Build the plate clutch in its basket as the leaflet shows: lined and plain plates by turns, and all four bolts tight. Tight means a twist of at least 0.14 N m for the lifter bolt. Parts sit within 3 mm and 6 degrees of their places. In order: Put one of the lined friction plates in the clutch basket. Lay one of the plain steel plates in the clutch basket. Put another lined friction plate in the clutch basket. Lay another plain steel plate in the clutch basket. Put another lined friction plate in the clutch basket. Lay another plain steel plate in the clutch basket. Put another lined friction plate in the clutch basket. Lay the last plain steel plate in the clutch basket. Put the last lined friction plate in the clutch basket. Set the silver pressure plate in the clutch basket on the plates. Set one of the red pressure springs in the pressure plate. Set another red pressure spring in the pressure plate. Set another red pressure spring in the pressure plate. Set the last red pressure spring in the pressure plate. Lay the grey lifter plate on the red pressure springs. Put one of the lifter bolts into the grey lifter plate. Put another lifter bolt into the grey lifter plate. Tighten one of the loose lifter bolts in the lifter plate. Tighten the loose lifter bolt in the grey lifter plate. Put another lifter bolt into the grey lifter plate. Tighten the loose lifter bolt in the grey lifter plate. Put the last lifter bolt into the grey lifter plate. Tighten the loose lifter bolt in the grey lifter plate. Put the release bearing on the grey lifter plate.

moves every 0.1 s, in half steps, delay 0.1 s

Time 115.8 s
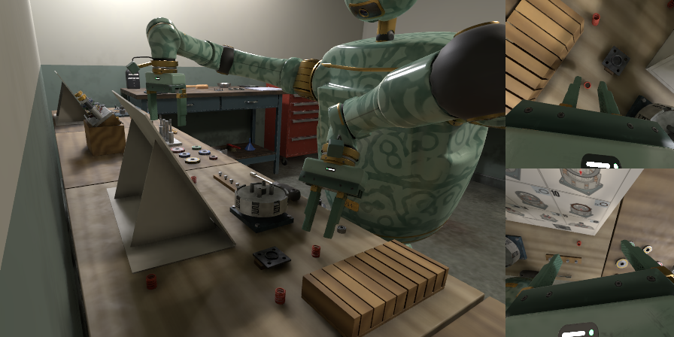C518 R442540472500600500421500561110e476499535 L532574381473589462419500559032e558501335

L500550500
L500540500
L502522501
hold
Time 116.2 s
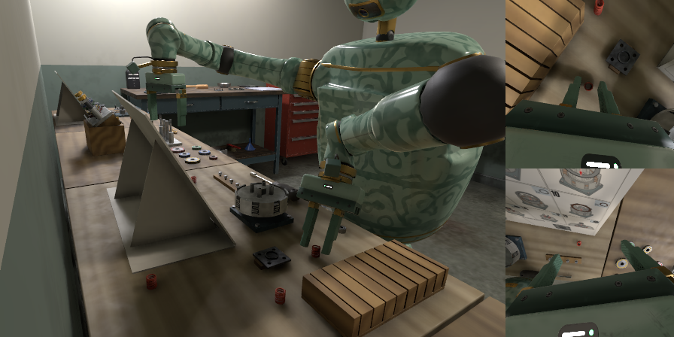C518 R442540472500600500421500561110e476499535 L531583381473589462419500558032e557509335

hold
hold
hold
L500500500500500500468
hold
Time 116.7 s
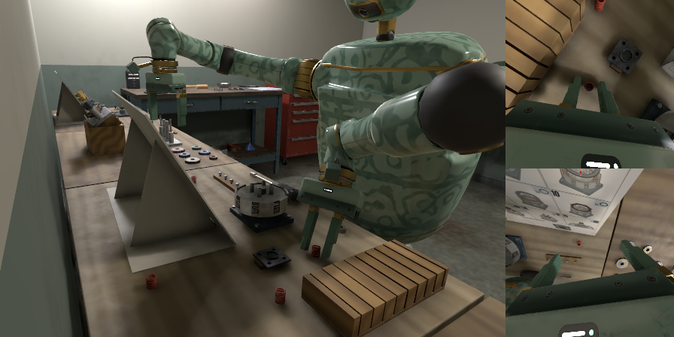C518 R442540472500600500421500561110e476499535 L531584382473589462419500559032e557510335

hold
L502498501
hold
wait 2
L500484500
